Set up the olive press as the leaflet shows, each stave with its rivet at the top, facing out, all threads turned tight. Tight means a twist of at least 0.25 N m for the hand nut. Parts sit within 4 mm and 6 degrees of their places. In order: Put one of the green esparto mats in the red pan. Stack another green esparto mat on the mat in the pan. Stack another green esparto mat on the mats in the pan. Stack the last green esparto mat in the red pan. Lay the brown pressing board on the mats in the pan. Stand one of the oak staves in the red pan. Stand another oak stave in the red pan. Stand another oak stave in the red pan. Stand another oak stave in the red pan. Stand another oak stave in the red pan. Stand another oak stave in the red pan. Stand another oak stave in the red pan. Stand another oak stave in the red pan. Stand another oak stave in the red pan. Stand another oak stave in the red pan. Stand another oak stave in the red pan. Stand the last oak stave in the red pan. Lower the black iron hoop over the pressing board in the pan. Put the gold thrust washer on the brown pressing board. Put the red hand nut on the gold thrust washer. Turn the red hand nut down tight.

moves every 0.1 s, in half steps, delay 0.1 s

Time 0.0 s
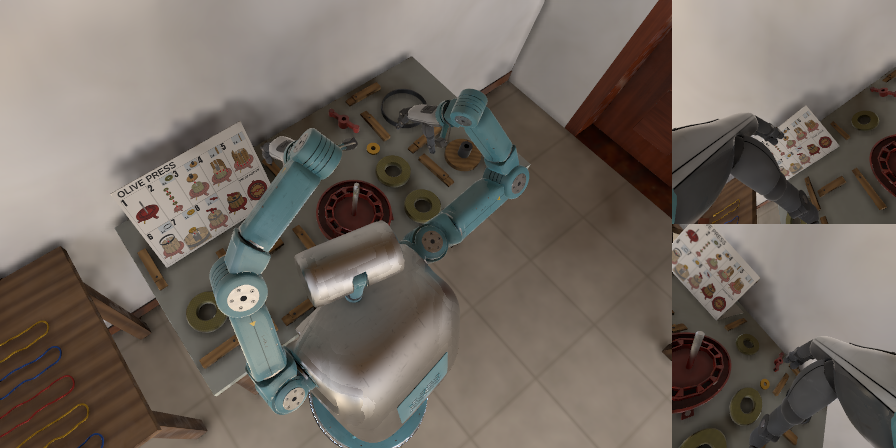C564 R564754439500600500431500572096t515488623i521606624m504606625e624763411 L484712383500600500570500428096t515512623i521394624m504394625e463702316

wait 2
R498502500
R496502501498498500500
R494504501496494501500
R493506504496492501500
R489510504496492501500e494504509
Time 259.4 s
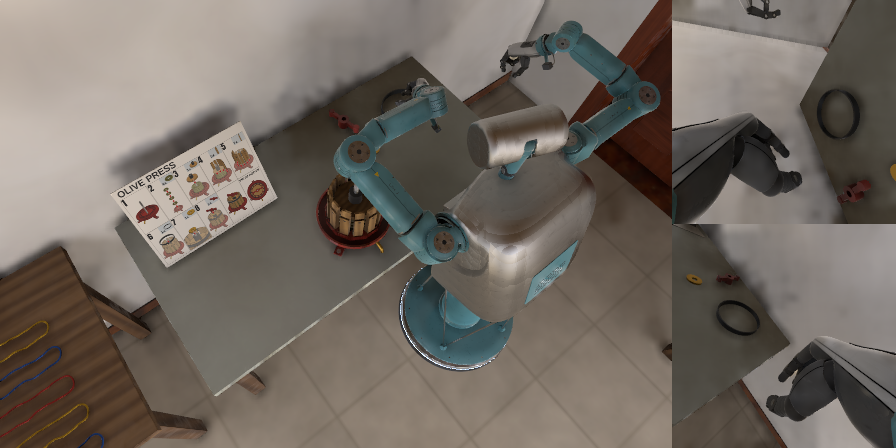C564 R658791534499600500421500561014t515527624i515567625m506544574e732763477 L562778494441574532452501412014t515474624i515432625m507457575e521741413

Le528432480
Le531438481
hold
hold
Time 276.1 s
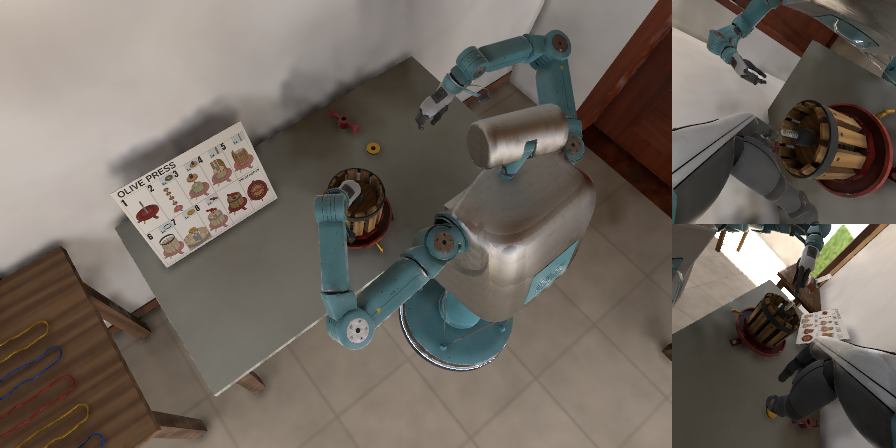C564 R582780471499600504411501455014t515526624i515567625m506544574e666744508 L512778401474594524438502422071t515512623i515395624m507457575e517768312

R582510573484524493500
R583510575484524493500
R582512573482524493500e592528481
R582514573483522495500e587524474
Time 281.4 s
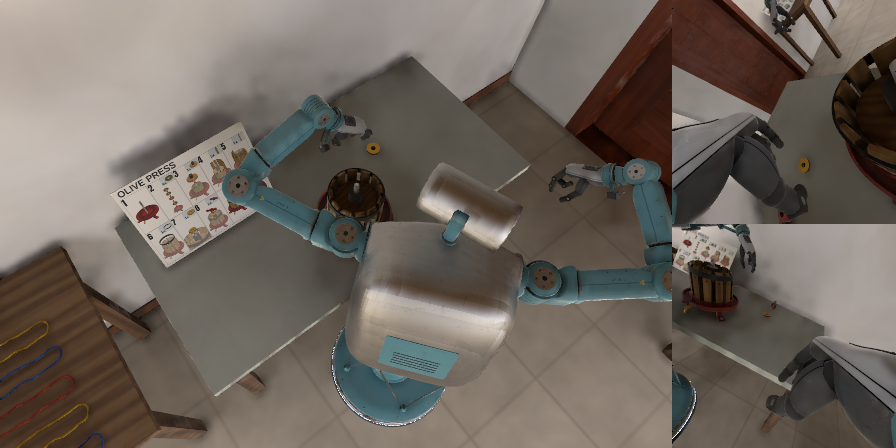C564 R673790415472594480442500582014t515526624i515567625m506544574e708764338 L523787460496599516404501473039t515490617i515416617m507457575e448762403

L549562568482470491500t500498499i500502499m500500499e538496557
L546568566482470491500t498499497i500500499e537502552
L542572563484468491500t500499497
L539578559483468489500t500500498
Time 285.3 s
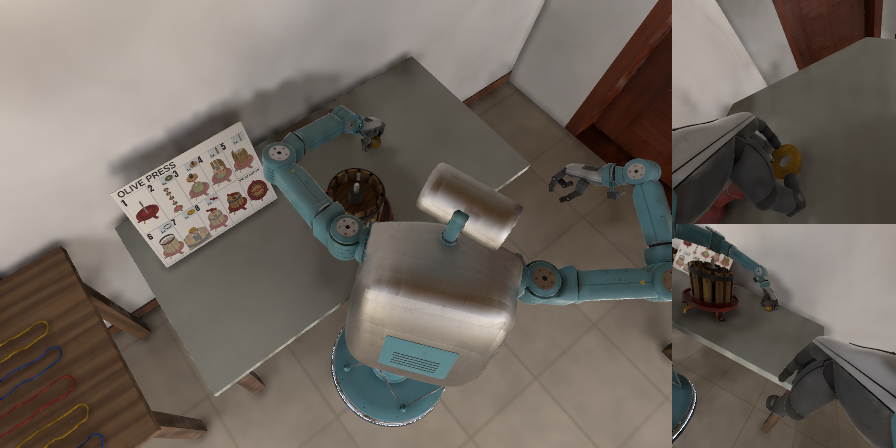C564 R673790415472594481442499582014t515526624i515567625m506544574e708763337 L545831490519597485438500422026t516482607i516424607m507456566e469772429

L500496500
Lm500499498
hold
L500496498
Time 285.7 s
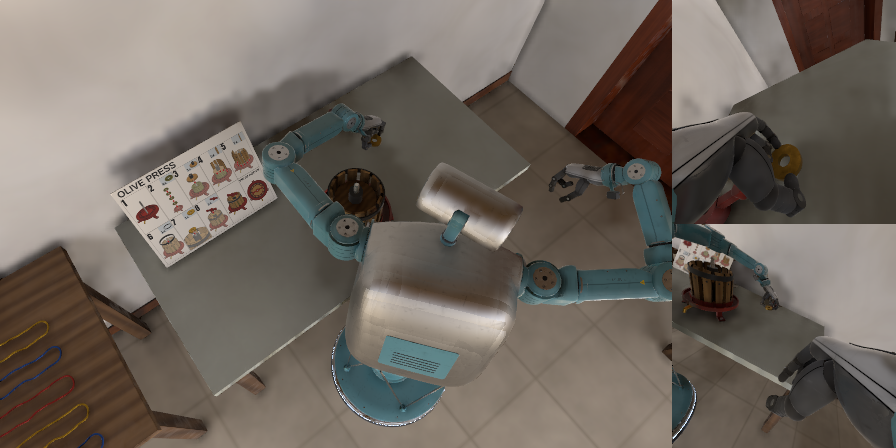C564 R673791415472594480442500582014t515526624i515567625m506544574e708763338 L545830490519597485437500422026t516482607i516424607m507456564e469772429

L498478492500506500500
L494456483500514500500
L492430469500524500500
L487412456498532500500
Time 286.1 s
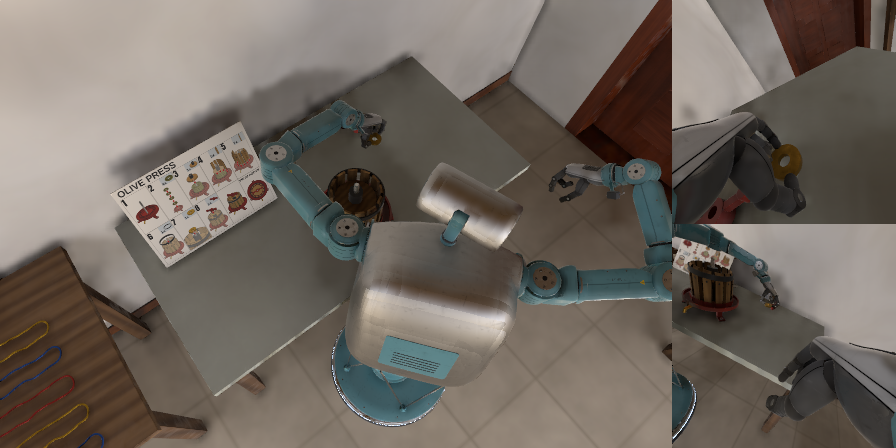C564 R673790415472594481442500582014t515526624i515567625m506544574e708763338 L544824487518597484432500426027t516482607i516424607m507455563e468770428

L485404446498534500500
L483406440498534500500
L482412432496534501500e479470480
L481416426496536501500
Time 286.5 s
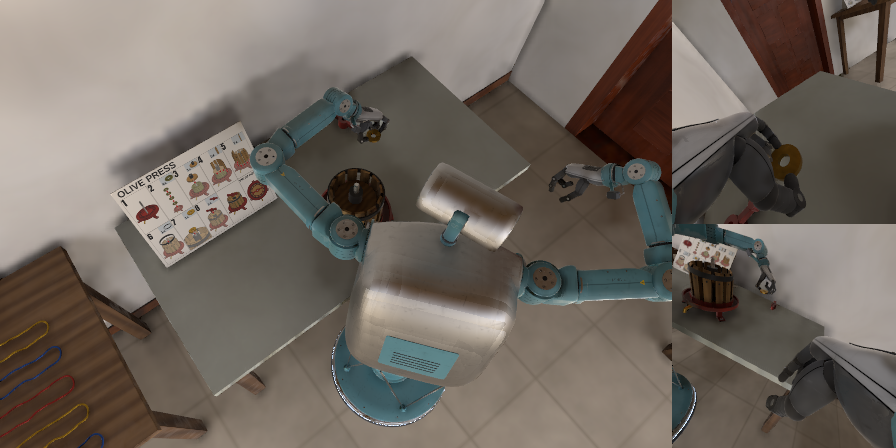C564 R673791415472594481442500582014t515526624i515567625m506544574e708763338 L540802473512597479415499447027t516482607i516424607m507455563e462764422

L477422421498536500500
L477428417498534500500
L476434413496534503500
L475440409496536503500
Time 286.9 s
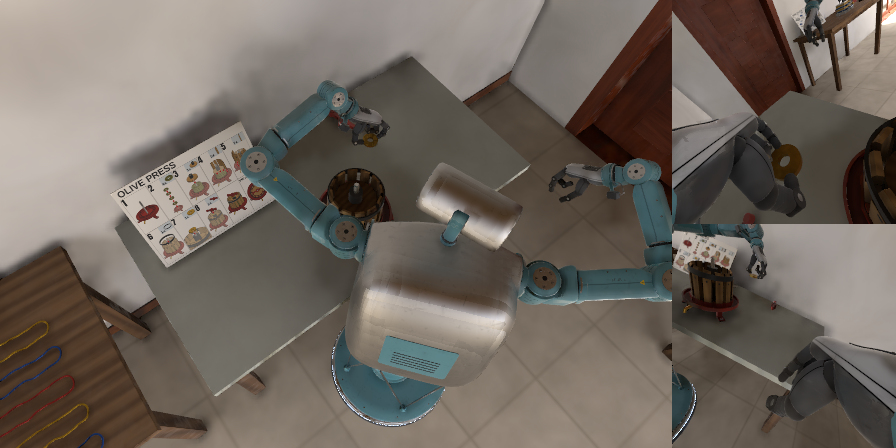C564 R673790415472594480442500582014t515526624i515567625m506544574e708763338 L536789458507597476406499467027t516482607i516424607m507455563e459761418

L474448405496536501500
L471456402496534501500
L470466396496534503500
L472476395498534502500
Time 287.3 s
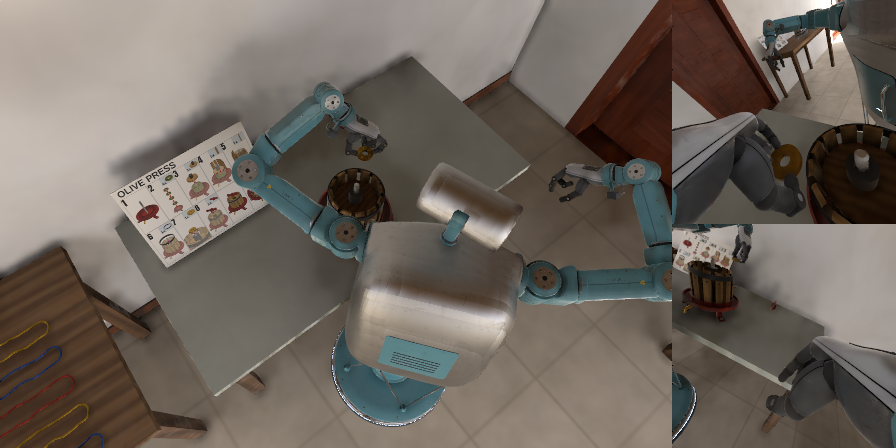C564 R673790415472594481442500582014t515526624i515567625m506544574e708763338 L530778438500597475400498491027t516482607i516424607m507455563e454760413

L473494401498532502500
L476512415496528503500
L485520446496518501500
L493520475
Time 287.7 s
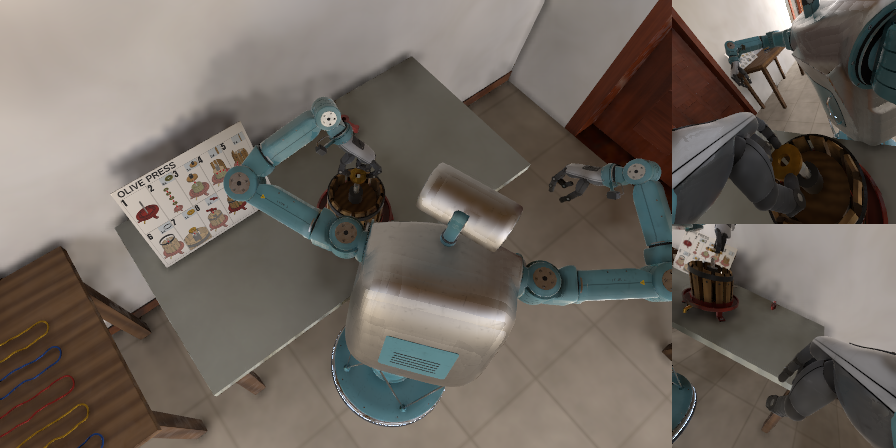C564 R673790415472594481442500582014t515526624i515567625m506544574e708763338 L525779418493597475401496514027t516482607i516424607m507455563e449761404

L498514492498504500500
hold
hold
hold
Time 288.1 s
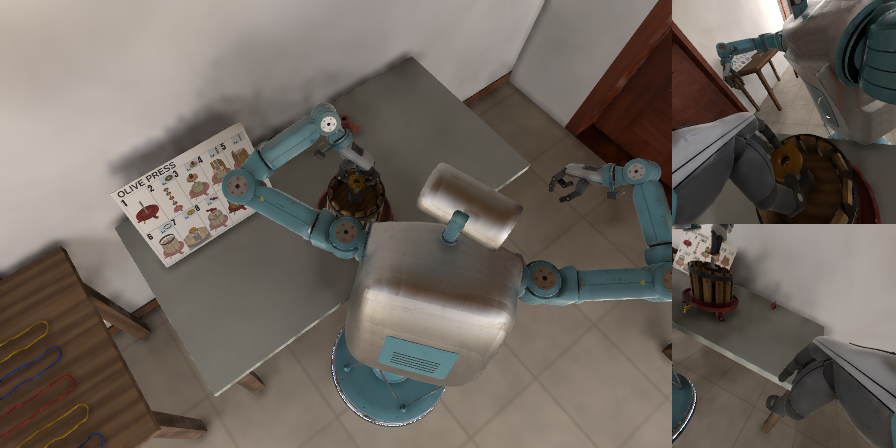C564 R673791415472594481442500582014t515526624i515567625m506544574e708763338 L524780417492596475401496516027t516482607i516424607m507455563e449761403

L500504502
L500508502
L502514502
L502516500
L500516500
